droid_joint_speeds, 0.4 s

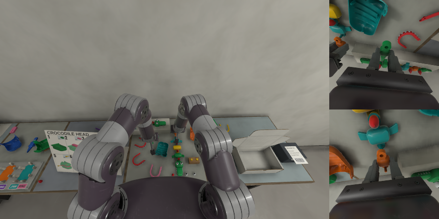R joints -12 62 16 90 23 -10 -11, 525 -110 47, 36 1 -93, 1 100 1, 32. L joints -23 35 40 100 27 -21 -4, 442 67 110, 42 0 -91, 0 100 -1, 25. Torso joints 799. Base. Head -2 49. Camera 21 -3 892, 65 -3 -76, -4 -100 0

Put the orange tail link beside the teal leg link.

[0.00, 0.14, 0.03, -0.14, -0.06, -0.03, 0.07, 1.00, 0.00, 0.00, 0.00, 0.00, 0.00, 0.00, 0.00, 1.00, 0.000, 0.000, 0.000, 0.000, 0.00, 0.00]
